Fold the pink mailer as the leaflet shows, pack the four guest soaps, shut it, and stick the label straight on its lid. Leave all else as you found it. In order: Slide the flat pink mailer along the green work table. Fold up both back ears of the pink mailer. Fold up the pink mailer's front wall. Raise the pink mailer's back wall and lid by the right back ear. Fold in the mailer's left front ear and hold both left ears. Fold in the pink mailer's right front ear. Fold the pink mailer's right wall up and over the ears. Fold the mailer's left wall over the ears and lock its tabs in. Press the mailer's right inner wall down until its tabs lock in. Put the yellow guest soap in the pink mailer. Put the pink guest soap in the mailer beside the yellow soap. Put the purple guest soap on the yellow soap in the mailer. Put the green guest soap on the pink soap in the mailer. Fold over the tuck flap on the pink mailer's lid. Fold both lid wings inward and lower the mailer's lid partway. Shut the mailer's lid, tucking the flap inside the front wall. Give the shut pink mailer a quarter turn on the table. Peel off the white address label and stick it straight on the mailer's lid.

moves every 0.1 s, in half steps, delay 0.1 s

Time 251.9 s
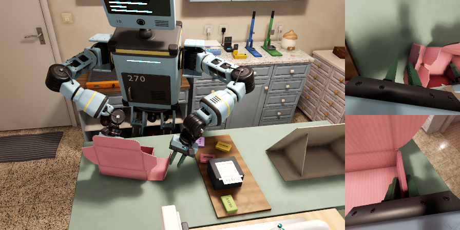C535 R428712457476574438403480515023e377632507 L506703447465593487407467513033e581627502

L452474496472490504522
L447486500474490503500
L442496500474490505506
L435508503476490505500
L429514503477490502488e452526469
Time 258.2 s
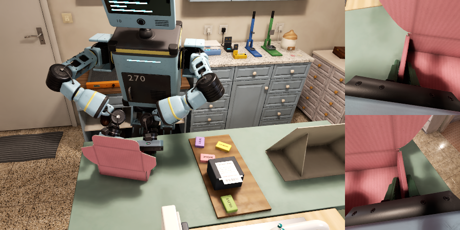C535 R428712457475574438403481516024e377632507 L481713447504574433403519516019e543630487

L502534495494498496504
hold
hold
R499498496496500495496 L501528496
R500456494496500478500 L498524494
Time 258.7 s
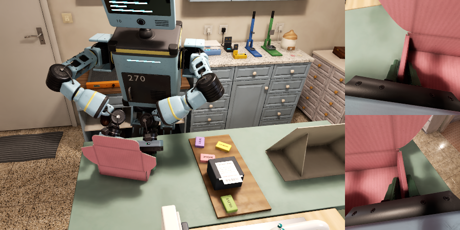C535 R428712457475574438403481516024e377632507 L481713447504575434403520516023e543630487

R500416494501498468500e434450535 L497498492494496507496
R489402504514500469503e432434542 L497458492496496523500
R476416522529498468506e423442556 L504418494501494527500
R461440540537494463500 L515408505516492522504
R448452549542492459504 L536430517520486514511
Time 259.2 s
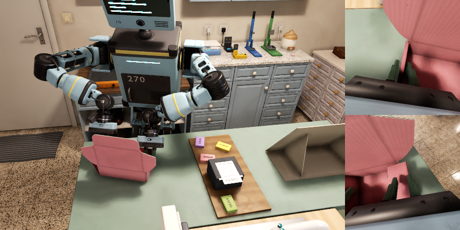C535 R425693459496585447401505516026e361621517 L480704447496577436401506514019e550625488

R442462551544492456500 L569470532518474508500e562474524
R459468539534494464500 L593492538515466505506e565482527
R482484520517496481500 L602502539512464504500
L602506539512462504507
L600510540512462504500
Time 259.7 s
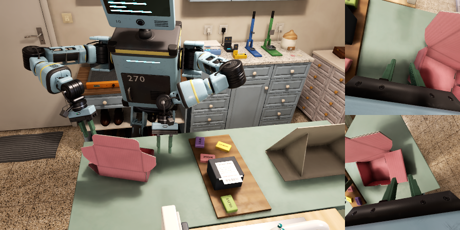C535 R414682469527593474406531515030e343620534 L499693455502585447401496490036e569618496

L597512539512464504506e569506543
L595514540512464504500e568506547
L595514540512464504507e566510552
L596514541515464505500
L596512541513466506507
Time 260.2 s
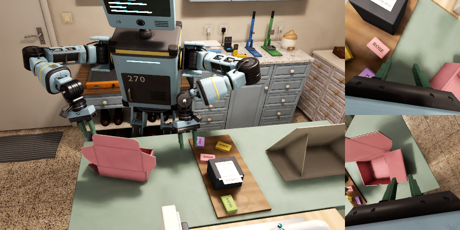C535 R414682469527593474406531515030e343620534 L526696466514591460411494456056e589620509

L596512541512466504500
L596508541512464504506
L594508540512464504500
L594510540512464504507
L594510540512464504500
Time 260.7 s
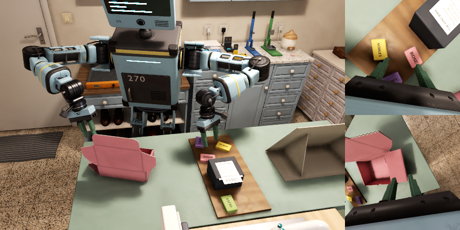C535 R414682469527593474406531515030e343620534 L551698477519595475428496430069e606627530

L571508531510472503500
L533506514
L507502502502498499500
hold
hold
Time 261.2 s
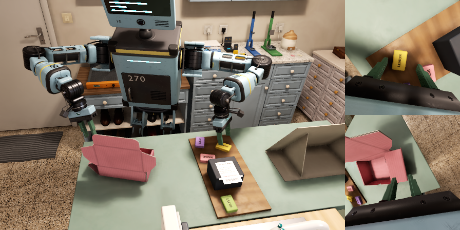C535 R414682469527593474406531515030e343620534 L568699485520597487446500416076e612631544

hold
hold
L498502501
R501506496498502501506 L478500491497508499496
R505512490493504498500 L442496475494522496500
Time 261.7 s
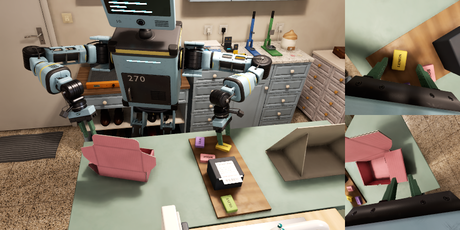C535 R414682469527593474406531515031e343620534 L567699484520597486446500416076e612631543

R505518485490504497507 L416492463492532495496
R505520483489504498500 L408490457490536497496
R505518483489504498506 L408490457490536497500
R505516485489504498500 L409492461490534495496e448476423
R505516485488506496506 L409492461490534495500e441476426
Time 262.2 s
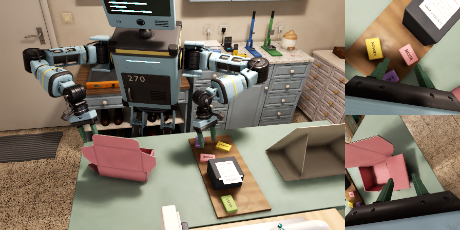C535 R416687465527589464407535516049e343623533 L544697474518594472422496437064e603626524

R505518485488506496500 L408490459490534497496e440478435
R505516485487504498507 L406490460489536498500
R507516485487504498500 L408490459488536496496
R505518485489504498506 L409492461490534495500
R505516485489504498500 L406490460490534497496e436492453
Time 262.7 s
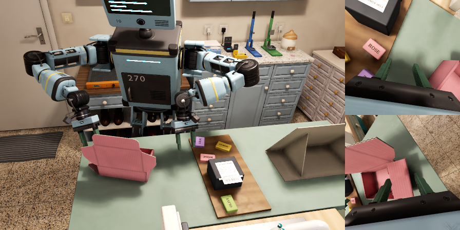C535 R418691460527584452409539516068e343626532 L518694462510590458406495466056e585621506

R505512490490504497500 L406490460490536497500e436488460
L407490462490536495496e433492463
L407488462488534496500e435494468
L407492462490534497496e437496472
L416502463489532498500e442504476
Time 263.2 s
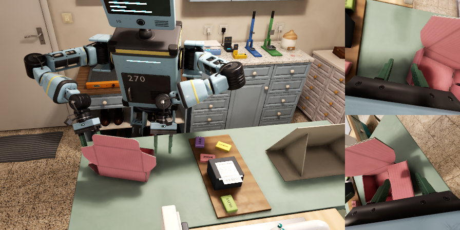C535 R418693459528581447410541515068e343629532 L492691451498585448400498500044e566619495

L431524468487526498496e450520480
L454528480489518500500
L482516492494508500496
L497506499
L501500502500500500496
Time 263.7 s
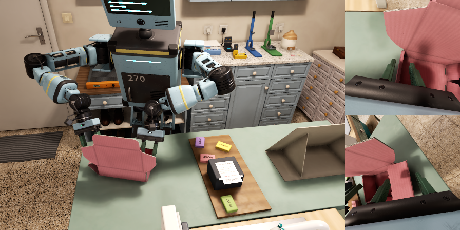C535 R418693459528581448410541515068e343629532 L479695445490581442401500517036e555622490

R499500498 L501500502500500500500
L500500500500500500496
hold
L502500499500500500496
hold
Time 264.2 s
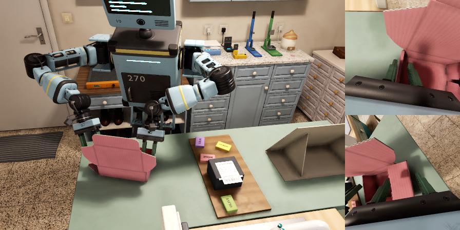C535 R418693459528581448410541515068e343629532 L479695445490581442402500517024e555622490

L501520497494498502492
L499554492484498504500
R506516498497502497494 L499582492484498504497e486560492
R514538493489504493500 L500590494490500502500e483560494
R523542492485506495500 L501568497e488546496
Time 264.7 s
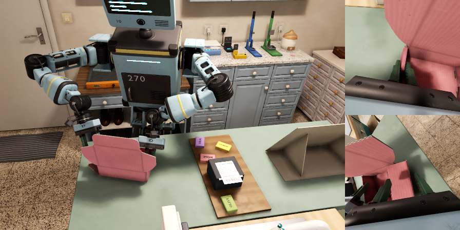C535 R419694458528580447410542515062e343630532 L479706444489576436401500516013e554631489

R530522493486506503500 L500530500498500501500e495522498
R533502492489506510497e531508467 L503516501e497510499
R535498491495504517500
R529498492498502518503
R523500494501500515500
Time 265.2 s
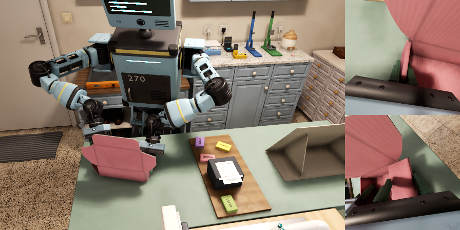C535 R427699456520575437408537516059e350636525 L479713444489575435401499517013e552635489

R520504497503500514494
R522514496502500516500
R516522496503500520494
R506524498504500522500
R499526498503498520488
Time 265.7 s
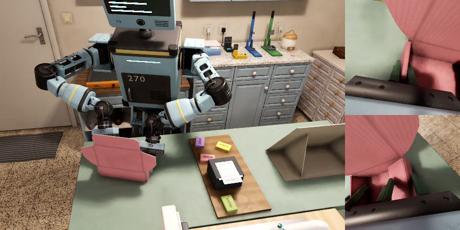C535 R432703456506579439404521517048e360635516 L479713444489576435401499516013e552635488

R492528496501500521500e528498483
R494524496499500520488
R488516491494500519500
R490512491492498514490
R486506490492500507490
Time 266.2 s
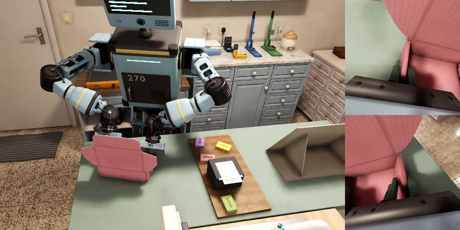C535 R429707455490577437401501517020e367635512 L479713444489576435401500516014e552635489

R488502491494500500483
R489500493
hold
hold
R493506494498502501497
R493516494
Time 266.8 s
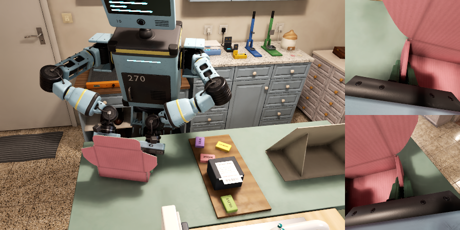C535 R428708454490575434401501516008e366635512 L479713444490576435401500516013e552635489

R493526494
R493534494499502503507
R492538495
hold
R492530496503504501505
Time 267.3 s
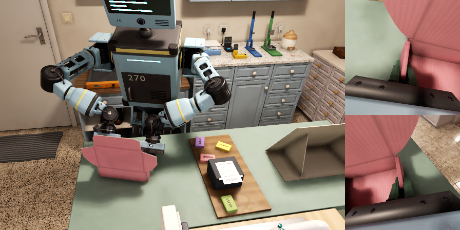C535 R428709454490574433401501515009e366637513 L479713444490575435401500516014e552635489

hold
hold
hold
hold
R493522498505504509509e517500489
R493522498506504515500e528496483
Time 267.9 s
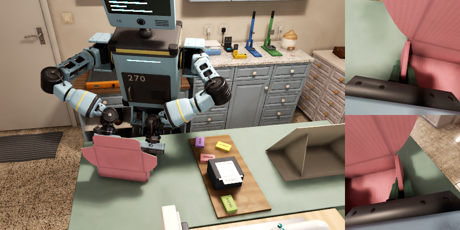C535 R427710454490573433401500515009e367638512 L479713444490575435401500516013e552635489

R493520498506504521509
R494516500506504521500
R494516500506502521509
R494518500506502523500
R496522499504504518509
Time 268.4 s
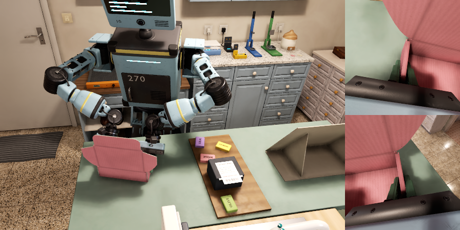C535 R427711454479573435402485515016e372636509 L479713444490575435401500516013e552635488

R496526499503504509509
R496530501502504506509
R496532501
R497530499501502504509
hold
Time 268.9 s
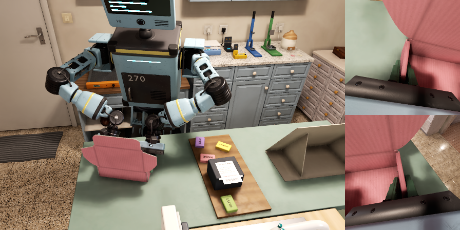C535 R427712454476573436403481515020e375636508 L479713444490575435401500516013e552635488

R497526499
hold
hold
hold
hold
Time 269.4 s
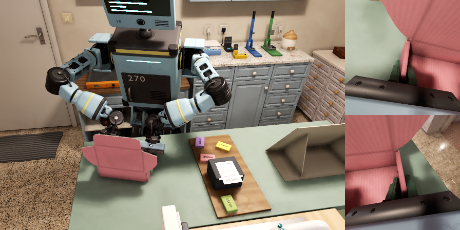C535 R427712455476574438403481515020e375636508 L479713444490575435401500516013e552635488

hold
R497530499
R497534499
hold
hold
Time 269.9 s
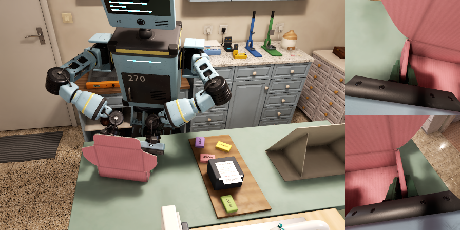C535 R427713455476574438403481515020e375636508 L479713444490575435401500516013e552635488

hold
hold
hold
hold
R497530497493502505510
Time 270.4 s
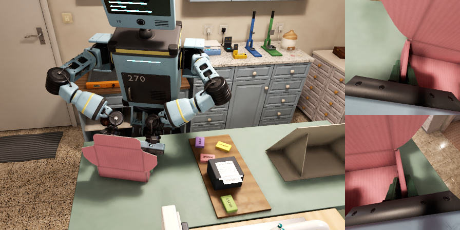C535 R427713455476575438403481515020e375636508 L479713444490575435401500516013e552635488

R497530497493502505504
hold
hold
R499526496 L500492500497502497505
R501522496 L500450500498502490500
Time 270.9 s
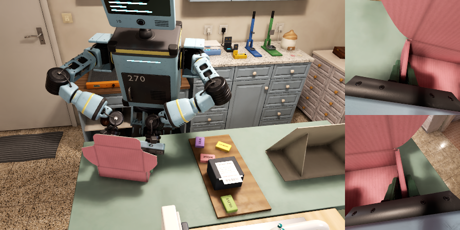C535 R427713455476575439403481515024e375637508 L479713444490576435401500516013e552635488

R502496495492502496496e500496500 L507416502504498492506e508438504
R504452492492504479500 L521412510514492503500e531434514
R501414496498504471500 L546436521519482510506e553454521
R495402510512502470503 L574466533516470509500e560474525
R480422527529498468506 L592496543512462504507e565494525
